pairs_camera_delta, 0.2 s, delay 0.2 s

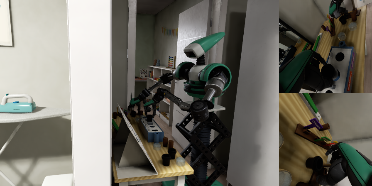R -54 154 1812, -6 76 64, -100 -1 -8, 46, tips 15 5 124, 15 89 125, 6 44 74, -10 40 66, -21 40 59. L 77 169 1461, -3 98 18, 82 13 -56, 28, tips 14 -17 124, 15 -74 125, 6 -45 63, -10 -43 56, -22 -42 51. Base. Camera 549, 3 -98 -18

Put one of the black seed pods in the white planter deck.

R: position x=+0 y=+0 z=+0 grip=+1 thumb thumb_x=+0 thumb_y=+0 thumb_z=+0 index index_x=+0 index_y=+0 index_z=+0 middle middle_x=+0 middle_y=+0 middle_z=+0 ring ring_x=+0 ring_y=+0 ring_z=-1 little little_x=+0 little_y=+0 little_z=+0 | L: position x=+1 y=+13 z=+1 rotation rx=-0.5 ry=+0.0 rz=-0.1 grip=-15 thumb thumb_x=+2 thumb_y=-18 thumb_z=-3 index index_x=+2 index_y=+18 index_z=-4 middle middle_x=+0 middle_y=+0 middle_z=+0 ring ring_x=+0 ring_y=+0 ring_z=+0 little little_x=+0 little_y=+0 little_z=+0 | base forward=+0 left=+0 turn_left=+0.0
